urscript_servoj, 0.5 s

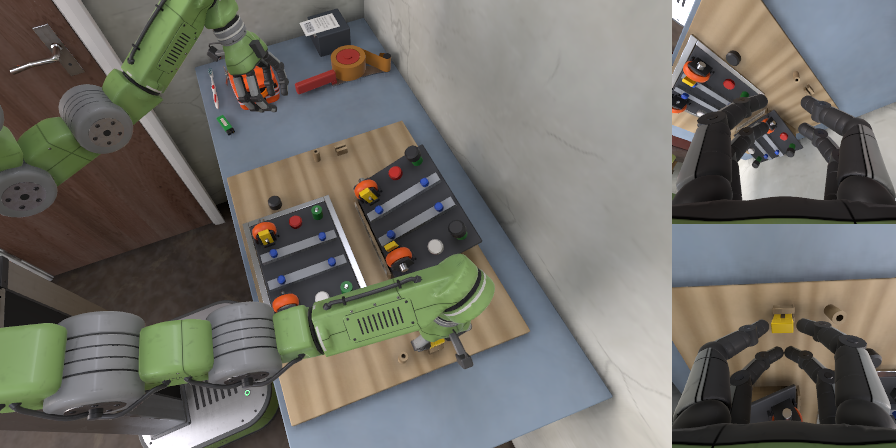R joints 9 44 10 44 42 -122 -144, 659 -284 77, 1 0 -100, -100 5 -1, 30, tips 18 -24 146, 18 22 146, -18 8 147, -18 -9 147. L joints 19 -10 96 35 75 -145 -88, 537 281 250, 22 -22 -95, 70 72 0, 36, tips 18 26 146, 18 -26 147, -18 -26 146, -18 26 147. Torso joints 704. Base. Camera 470 -411 856, 12 48 -87, 93 -37 -8
servoj([0.1499, 0.7679, 0.1821, 0.7722, 0.7338, -2.1227, -2.5093]) # right
rq_move(195) # right
set_thumb([0.018, -0.024, 0.146]) # right
set_index([0.018, 0.022, 0.146]) # right
set_middle([-0.018, 0.008, 0.147]) # right
set_ring([-0.018, -0.009, 0.147]) # right
servoj([0.3350, -0.1817, 1.6698, 0.6143, 1.3073, -2.5227, -1.5399]) # left
rq_move(182) # left
set_thumb([0.018, 0.026, 0.146]) # left
set_index([0.018, -0.026, 0.147]) # left
set_middle([-0.018, -0.026, 0.146]) # left
set_ring([-0.018, 0.026, 0.147]) # left
set_torso([0.704])
set_base([0.000, 0.000, 0.0000])

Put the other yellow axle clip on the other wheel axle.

rq_move(207) # right
set_thumb([0.018, -0.020, 0.147]) # right
set_index([0.018, 0.020, 0.146]) # right
set_middle([-0.018, 0.004, 0.146]) # right
set_ring([-0.018, -0.005, 0.146]) # right
set_thumb([0.018, 0.026, 0.147]) # left
set_index([0.018, -0.027, 0.147]) # left
set_middle([-0.018, -0.027, 0.146]) # left
set_ring([-0.018, 0.027, 0.147]) # left
